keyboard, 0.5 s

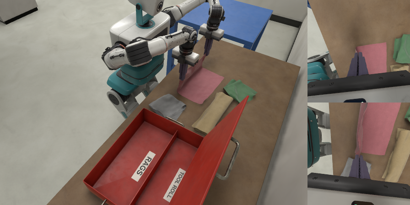R 159 778 842, 0 100 -1, 80 -1 -61, 2. L 328 780 1061, 1 100 -1, 79 -1 -62, 2. Base. Camera 904, 0 76 65, 100 -1 0

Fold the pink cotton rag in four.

R> d49 f15 s37 i4 j5 x2 L> d48 f15 s36 i4 j6 x2
